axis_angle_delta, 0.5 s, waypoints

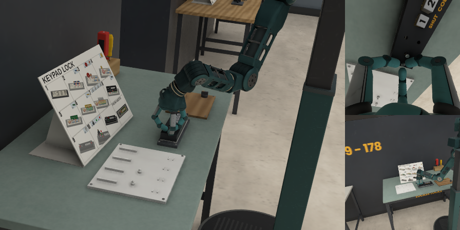R 333 369 44, 0 0 -100, -100 6 0, 14, tips 0 -15 136, 14 8 136, -13 8 136. Base. Camera -101 1746 744, 27 -87 -40, -94 -33 9

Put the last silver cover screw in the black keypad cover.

position: 0.1 -0.8 2.0; rotation: 0.93 0.23 -0.30 0.5; gripper: 1.6; thumb: 0.0 -0.2 0.1; index: 0.1 0.0 0.0; middle: -0.1 0.0 0.0
base: 0.0 0.0 0.0
